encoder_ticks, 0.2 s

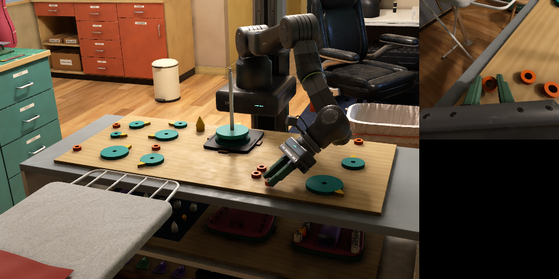R joints -38 82 40 -56 72 -63, 761 285 40, 48 -63 -61, -79 -61 0, 26. Torso joints 498. Base. Camera 1922 642 662, -84 -38 -38, -40 92 -5
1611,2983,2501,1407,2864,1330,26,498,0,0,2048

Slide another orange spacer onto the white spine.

1612,2919,2573,1407,2863,1339,0,498,0,0,2048
